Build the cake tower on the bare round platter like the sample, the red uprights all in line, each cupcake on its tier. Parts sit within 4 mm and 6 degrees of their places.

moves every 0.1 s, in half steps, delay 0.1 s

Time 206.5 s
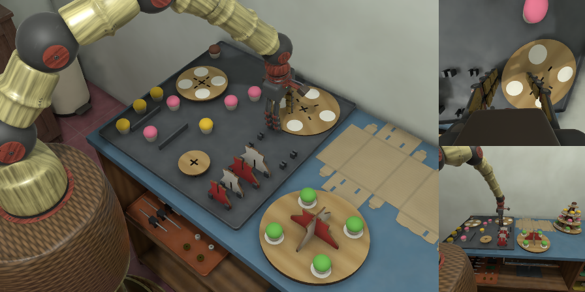C547 R526766522507599511556486582070e454625475

R501498489500478500500
R503498490500478500500
R502498493500478500500
R502496493501480497500
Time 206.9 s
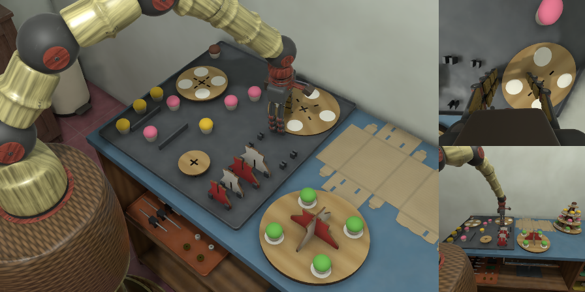C547 R527767520505599512542486590070e455626473

R501498497501486497500
R503500503500494500500
R503502508
R502500506500500500500
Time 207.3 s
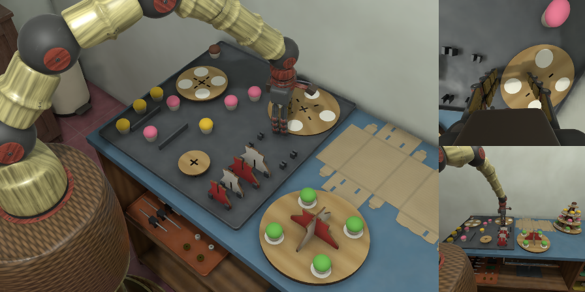C547 R528767521505599513536486592070e456627473

R499498504
R499496504
R500496506
hold
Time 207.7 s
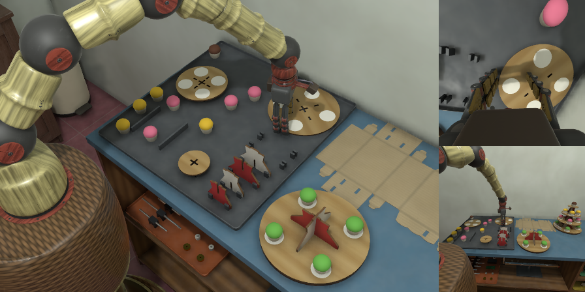C547 R528767521505599513536486592071e456627474

R500494506499500498500
R502492506500500494500
R502490506499500490500
R497490505496500489500
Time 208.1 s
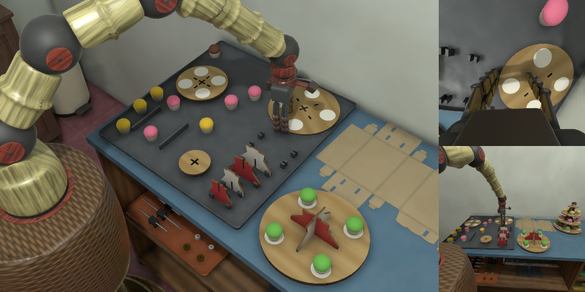C547 R528767522508599512536486592071e455627474

R497488503495502487500
R497486503495502485500
R499484503494502483500
R497484505494502483500
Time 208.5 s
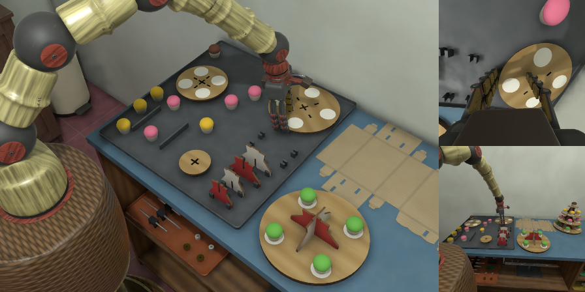C547 R528765522517598508536486592070e451624476

R497484505496504482500
R499482504496502482500
R499486504
R501490504498500494500
